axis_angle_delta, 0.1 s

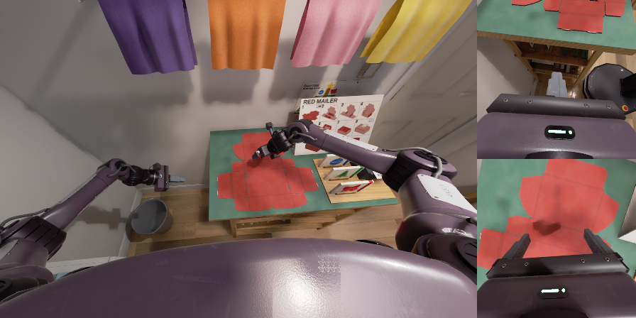R 574 -174 954, 41 13 -90, 34 -94 2, 110. L 501 241 878, 17 -74 -65, -99 -13 -10, 0. Base. Head -5 56. Camera 127 -6 1588, 55 -5 -83, -9 -100 0

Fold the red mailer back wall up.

right position: -0.9 -2.1 -0.3; rotation: -0.05 0.87 -0.49 4.1
left position: 0.0 0.0 0.0
base: 0.0 0.0 0.0
